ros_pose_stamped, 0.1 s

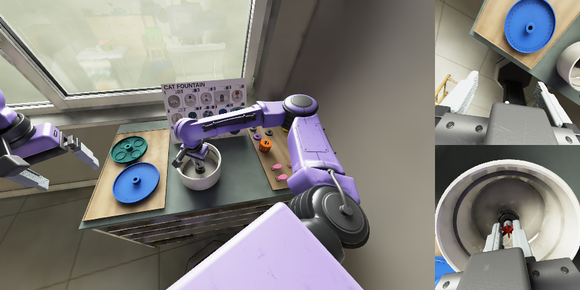R 450 -160 80, 6 -9 -99, -83 -56 0, 20. L 453 167 297, 0 0 -100, 0 -100 0, 94. Base. Head -32 50. Camera 115 -41 607, 54 -34 -77, -54 -84 0
right_pose: {position: {x: 0.4500, y: -0.1599, z: 0.0799}, orientation: {x: 0.883, y: -0.466, z: 0.049, w: 0.025}}
right_gripper: {position: 0.0197}
left_pose: {position: {x: 0.4533, y: 0.1671, z: 0.2973}, orientation: {x: -1.000, y: 0.000, z: 0.000, w: 0.000}}
left_gripper: {position: 0.0940}
base: {forward: 0.0000, left: 0.0000, turn_left: 0.000}
head: {pan: -0.567, tilt: 0.874}

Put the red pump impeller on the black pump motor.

right_pose: {position: {x: 0.4501, y: -0.1599, z: 0.0687}, orientation: {x: 0.883, y: -0.466, z: 0.049, w: 0.026}}
right_gripper: {position: 0.0001}
head: {pan: -0.566, tilt: 0.874}
